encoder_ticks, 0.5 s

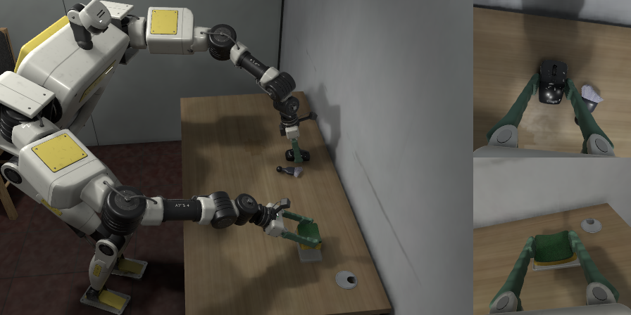R joints 100 22 -89 61 -9 -21 -95, 905 -137 78, 82 30 -49, 34 -94 0, 72. L joints 121 16 -119 47 -58 6 145, 791 311 21, 23 8 -97, 31 -95 0, 54. Torso joints 371. Camera 937 -1136 1204, -20 74 -64, 96 27 0
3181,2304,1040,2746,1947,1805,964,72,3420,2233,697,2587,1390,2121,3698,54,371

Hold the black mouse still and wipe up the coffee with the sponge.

3155,2288,1025,2711,2005,1826,942,71,3418,2232,696,2584,1391,2121,3697,51,371
